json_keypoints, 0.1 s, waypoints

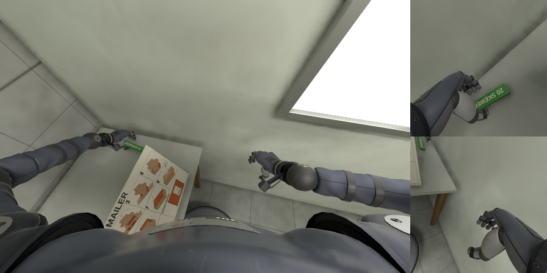R 329 -221 166, 0 1 -100, 94 34 0, 60, tips 15 10 124, 21 85 125, 4 84 125, -12 85 121, -27 83 111. L 525 428 44, 2 -1 -100, -93 35 -2, 50, tips 15 -14 124, 21 -79 126, 4 -79 125, -12 -79 122, -27 -82 109. Base. Head 0 58. Camera 119 0 766, 53 0 -85, 0 -100 0
{"right": {"points": [329.6, -221.8, 285.6, 292.1, -234.7, 165.6, 366.9, -207.5, 165.7], "thumb": [14.9, 9.8, 124.3], "index": [20.8, 84.6, 125.4], "middle": [4.3, 84.3, 125.0], "ring": [-12.3, 85.0, 121.3], "little": [-26.9, 83.4, 110.7]}, "left": {"points": [522.4, 429.2, 164.3, 492.3, 440.7, 43.6, 557.4, 416.0, 45.1], "thumb": [15.0, -14.5, 124.4], "index": [20.8, -79.1, 125.6], "middle": [4.0, -79.2, 125.5], "ring": [-12.3, -79.3, 121.6], "little": [-27.1, -81.7, 109.4]}, "base": [0.0, 0.0, 0.000], "head": [-0.002, 1.011]}

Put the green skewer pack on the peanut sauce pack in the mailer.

{"right": {"points": [330.2, -221.8, 285.1, 292.5, -234.7, 165.1, 367.5, -207.5, 165.1], "thumb": [15.0, 10.2, 124.3], "index": [20.8, 84.9, 125.4], "middle": [4.2, 85.0, 124.9], "ring": [-12.3, 84.4, 121.3], "little": [-27.5, 87.0, 109.6]}, "left": {"points": [524.3, 429.6, 152.5, 493.4, 439.8, 31.8, 559.3, 416.7, 33.2], "thumb": [15.1, -14.2, 124.4], "index": [20.8, -79.0, 125.6], "middle": [4.1, -79.3, 125.5], "ring": [-12.4, -79.2, 121.6], "little": [-27.1, -81.4, 109.2]}, "base": [-0.1, 0.0, -0.001], "head": [-0.005, 1.010]}
